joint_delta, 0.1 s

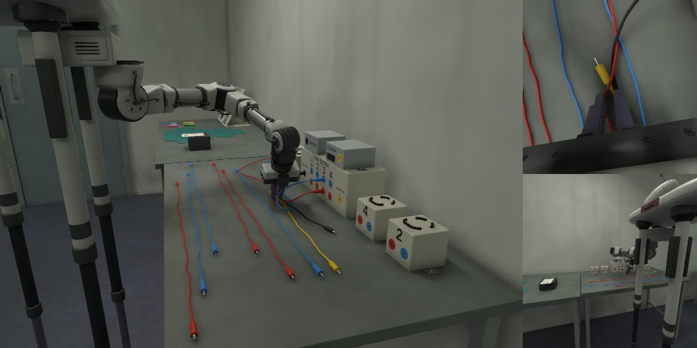R joints -38 90 107 111 -76 -99 -163, 675 -33 839, 1 43 -90, 100 -2 0, 14. Torso joints 670. Base. Camera 349 -1072 1239, 25 93 -29, 97 -26 -1

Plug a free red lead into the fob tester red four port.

R500500501500501501500501 B500500500
